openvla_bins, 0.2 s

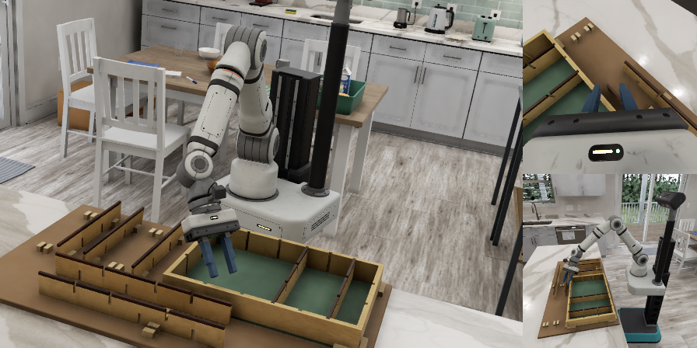R -80 199 1355, 28 93 -23, -83 12 -55, 34. Base. Camera 835, 11 -92 -38

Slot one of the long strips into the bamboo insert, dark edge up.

99 127 121 132 102 117 80 128 128 128
